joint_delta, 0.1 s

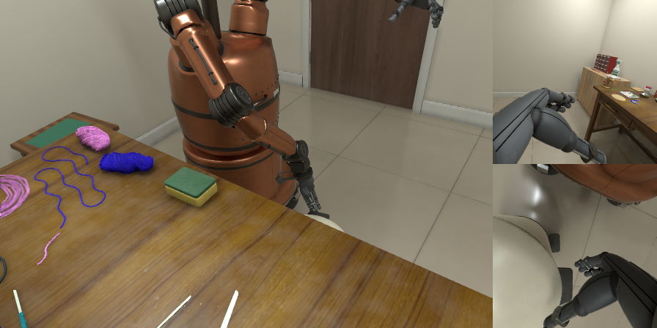R joints 35 116 27 71 29 -39 136, 433 -90 376, 71 -34 -62, -38 55 -74, 81, tips 13 -10 103, 18 89 104, 3 90 105, -11 90 102. L joints -2 37 -11 99 99 42 -73, 603 70 972, 8 -88 -46, -99 -4 -10, 81, tips 13 10 103, 18 -89 104, 3 -89 105, -11 -90 102. Torso joints 20. Camera 887 -903 1241, -55 60 -58, 78 62 -9

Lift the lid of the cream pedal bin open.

R500498495468520532479500
